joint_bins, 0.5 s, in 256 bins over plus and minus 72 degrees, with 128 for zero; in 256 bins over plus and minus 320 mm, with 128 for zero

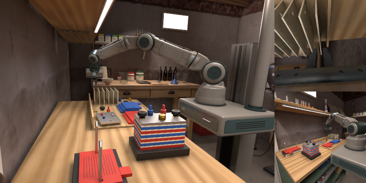R joints 31 62 -9 49 -21 52 -115, 631 -510 1007, 1 -51 -86, 100 2 0, 15. Torso joints 590. Base. Camera 680 756 1180, -28 -95 -17, -96 27 4

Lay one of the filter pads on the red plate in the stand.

125 132 124 132 124 120 135 34 128 128 128 128
